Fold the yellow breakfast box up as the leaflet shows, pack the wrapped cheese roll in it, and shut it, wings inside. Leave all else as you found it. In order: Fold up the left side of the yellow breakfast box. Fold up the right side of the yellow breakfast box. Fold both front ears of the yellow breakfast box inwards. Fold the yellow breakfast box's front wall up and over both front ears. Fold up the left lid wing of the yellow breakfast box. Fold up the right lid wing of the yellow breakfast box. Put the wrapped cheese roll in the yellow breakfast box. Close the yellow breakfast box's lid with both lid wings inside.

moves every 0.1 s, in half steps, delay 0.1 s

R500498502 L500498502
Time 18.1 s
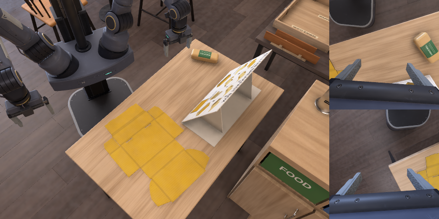C558 R375721379500600500589500545110e338640445 L515732479500600500589500545110e470639532

R500494502 L500494502
R498482502e500484500 L498482502e500484500
R498468502e500466500 L498468500e500466500
R498456502e500458500 L500456502e500458500
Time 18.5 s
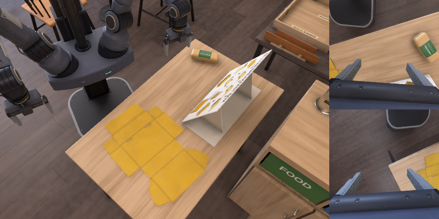C558 R375716379500600500589500545110e338636445 L515727479500600500589500545110e470635532

R500450502e500458502 L500450502e498458502
R500450502e500458502 L498448502e498458502
R498456500e500460500 L498456502e500460500
R498458500e500460498 L500460502e502460498
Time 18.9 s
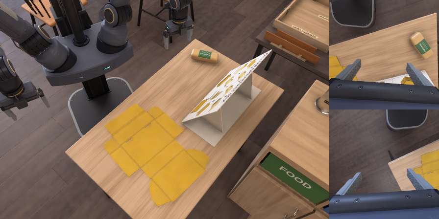C558 R375706379500600500589500545110e338627445 L515717479500600500589500545110e469626533

R500460502e500460498 L500460502e502460498
R500460502e500460500 L498460502e500460500
R498460502e500460500 L498460502e500460500
R498466502e500460498 L500466500e502460496
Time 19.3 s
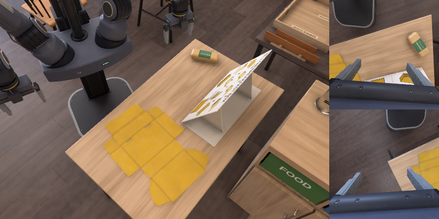C558 R375697379500600500589500545110e338618445 L515708479500600500589500545110e469617532

R500478502e502468496 L500478500e505468494
hold
hold
hold
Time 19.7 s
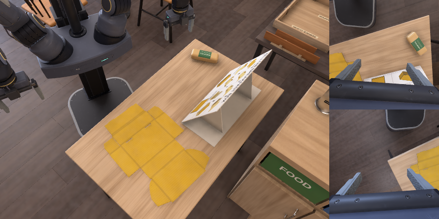C558 R375696379500600500589500545110e338614445 L515706479500600500589500545110e470613532

hold
R498498502 L498498502
B503499502
B513495508
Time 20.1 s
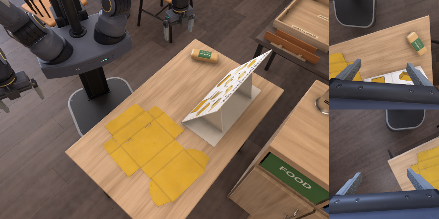C558 R375695379500600500589500545110e338614444 L515706479500600500589500546110e470613532

B526489516
B537486522
B539485523
B534487520
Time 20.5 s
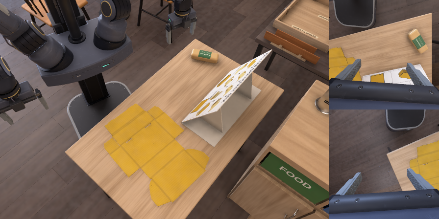C558 R385695363500600500586500551110e344614426 L519706470500600500586500551110e470613521

B519493512
hold
hold
hold
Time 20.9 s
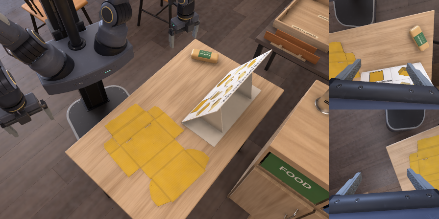C558 R388695358500600500585500553110e346614420 L520706469500600500585500553110e470613518

hold
hold
hold
hold
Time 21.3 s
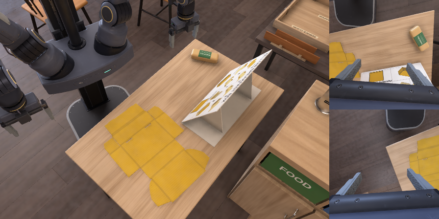C558 R389695357500600500585500553110e346614420 L520706468500600500585500553110e470613517

R526526505500498500491 L489520475500498500490
R556556506500496498484 L480546444498496502484
R576576504502494498500 L472564421498494502500
R584584507502492498478 L467568412498492502484
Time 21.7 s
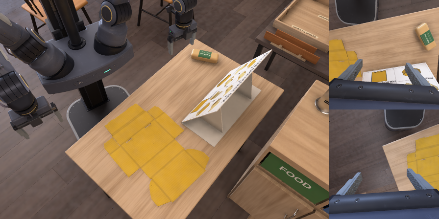C558 R399706358500600501584499555095e353616413 L517715457499600499583501555094e477614511

R588590509500492496500 L465570408498492502500
R590588509500492496493 L465572408498492502493
R588586509500492496500 L465570408498494502500
R590588509500492496493 L466572406496494502490
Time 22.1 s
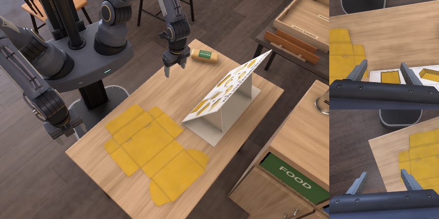C558 R419726360502600502580497560080e368623401 L509731437497600499580503560080e489620492

R588588507500494496500 L465570408496492502500
R586586507500494498497 L467568412498492502500
R578578506500494498500 L470562420498494502500
R568566507500494496500 L475554431498494502500
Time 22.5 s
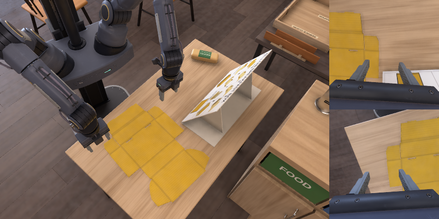C558 R440747361503600504577495564070e386636392 L501748415495600497576505564070e494630471

R552550507 L480542446
R536536504500496498500 L484530460498498500500
R520520502 L490514479
hold
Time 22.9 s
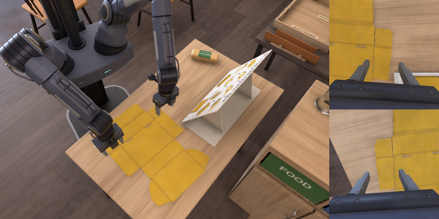C558 R446754362504600504575494566070e394643390 L499754408495600497575506566070e494636461

L500498502498500500500
hold
hold
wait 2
R498496502 L498496502
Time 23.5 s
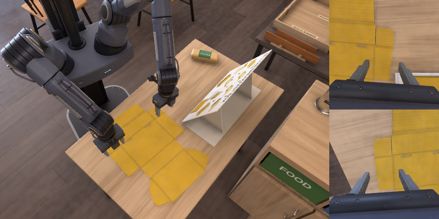C558 R446754362504600504575494566070e394643390 L499754408495600496575506566070e494636462

hold
hold
hold
R500536498 L498538500500498500500
R500574498498500498500 L496574498
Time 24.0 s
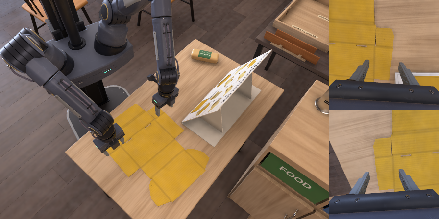C558 R447757362504600504575494566070e394645389 L499757408495600496575506566070e494638460

R500580500 L496578498
R502562502 L496560498
R504540504 L494540497
R505524507 L492526497
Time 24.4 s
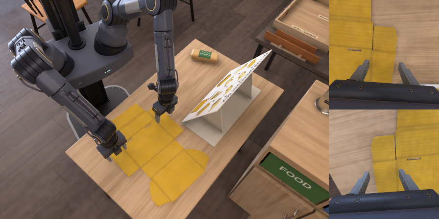C558 R447770362505600504575494566070e399654386 L498770407495600496575506566070e496647452

R509510509 L489512493
R509502511 L489502491
R505498509 L491498493
R499496508 L492496497
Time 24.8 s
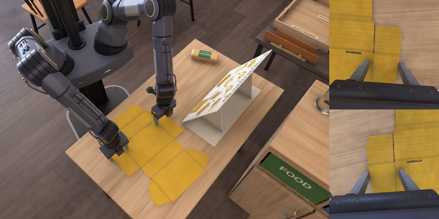C558 R449773363505600503575495566071e401654386 L497773406496600497574505567071e495648450

R486494515502502498500 L484494502498502500500
R471496525502506498500 L471494509498506500500
R450496539500510498500 L456496514498512502500
R432498553500514500500 L444496518498516502500
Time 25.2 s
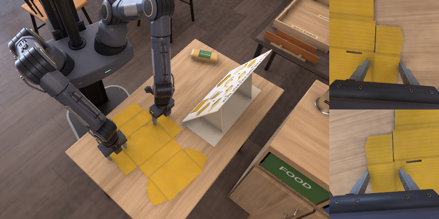C558 R444772366505600503577494564071e398650388 L493772407496600497576505564071e492646450

R426498559502516500500 L437496522500516502500
R430498555502516498500 L440498520500516502500
R445496545500512498500 L450498517498514502500
R462496532500508498500 L465496512498508500500
